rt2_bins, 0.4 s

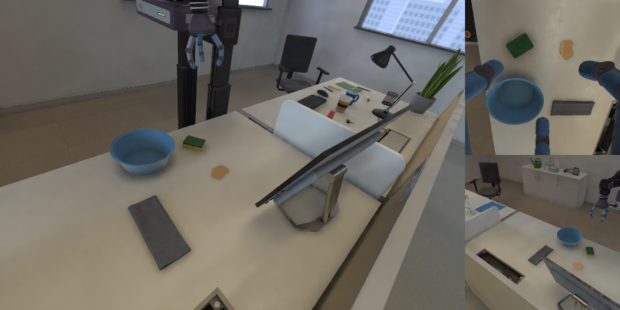R 173 472 406, -8 16 -98, 44 89 10, 91, tips 0 -55 147, 45 26 147, -46 26 147. Camera 688 1125 653, -59 -51 -63, -73 67 14

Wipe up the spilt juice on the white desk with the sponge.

0 128 126 128 127 128 127 83 128 123 128 135 132 128 121 132 128
